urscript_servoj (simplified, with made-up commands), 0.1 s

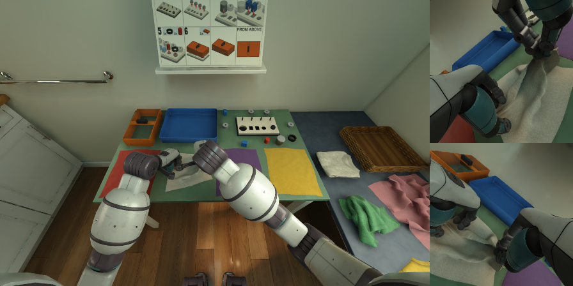R joints 35 15 -46 124 -1 -94 39, 534 55 82, 1 0 -100, 98 18 1, 0, tips 20 49 152, 31 58 153, 6 59 154. L joints 12 18 -7 126 17 -78 4, 536 195 21, 1 0 -100, -97 23 -1, 33, tips 21 -28 154, 30 -81 155, 6 -81 155. Torso joints 510. Base. Head 0 52. Camera 169 0 694, 62 0 -79, 0 -100 0
right: servoj([0.6169, 0.2665, -0.8082, 2.1592, -0.0133, -1.6441, 0.6892])
right: rq_move(255)
right: set_thumb([0.020, 0.049, 0.152])
right: set_index([0.031, 0.058, 0.153])
right: set_middle([0.006, 0.059, 0.154])
left: servoj([0.2130, 0.3203, -0.1184, 2.1955, 0.2904, -1.3610, 0.0669])
left: rq_move(185)
left: set_thumb([0.021, -0.028, 0.154])
left: set_index([0.030, -0.081, 0.155])
left: set_middle([0.006, -0.081, 0.155])
set_torso([0.510])
set_base([0.000, 0.000, 0.0000])
set_head([-0.0017, 0.9088])

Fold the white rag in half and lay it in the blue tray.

right: servoj([0.6183, 0.2657, -0.8079, 2.1582, -0.0128, -1.6446, 0.6888])
right: set_thumb([0.024, 0.071, 0.143])
right: set_index([0.029, 0.043, 0.146])
right: set_middle([0.007, 0.052, 0.150])
left: servoj([0.2087, 0.3195, -0.1177, 2.1910, 0.2893, -1.3456, 0.0641])
left: rq_move(196)
left: set_thumb([0.021, -0.029, 0.153])
left: set_index([0.030, -0.076, 0.155])
left: set_middle([0.006, -0.076, 0.154])
